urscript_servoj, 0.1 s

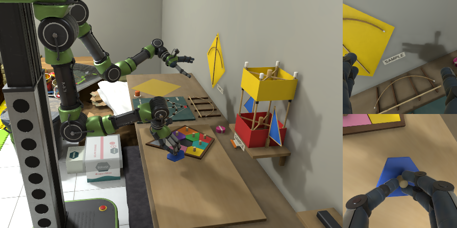R joints 4 -4 112 20 -109 40, 503 -226 101, 51 -13 -85, 61 -65 46, 2, tips 0 -10 144, 12 12 146, -12 8 146. L joints 30 22 90 60 -95 19, 708 376 283, 92 -17 -35, -30 -88 -36, 126, tips 0 75 145, 12 -74 147, -12 -74 147. Torso joints 665. Base. Camera 264 -1363 866, 17 88 -45, 98 -18 3
servoj([0.0653, -0.0611, 1.9604, 0.3431, -1.8996, 0.7020]) # right
rq_move(250) # right
set_thumb([0.000, -0.010, 0.144]) # right
set_index([0.012, 0.012, 0.146]) # right
set_middle([-0.012, 0.008, 0.146]) # right
servoj([0.5242, 0.3883, 1.5665, 1.0489, -1.6646, 0.3249]) # left
rq_move(0) # left
set_thumb([0.000, 0.075, 0.145]) # left
set_index([0.012, -0.074, 0.147]) # left
set_middle([-0.012, -0.074, 0.147]) # left
set_torso([0.665])
set_base([0.000, 0.000, 0.0000])

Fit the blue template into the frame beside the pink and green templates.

servoj([0.0043, -0.0334, 1.9266, 0.2537, -1.9207, 0.3319]) # right
rq_move(255) # right
set_thumb([0.000, -0.003, 0.141]) # right
set_index([0.012, 0.006, 0.144]) # right
set_middle([-0.012, 0.004, 0.144]) # right
set_base([0.000, 0.000, -0.0001])
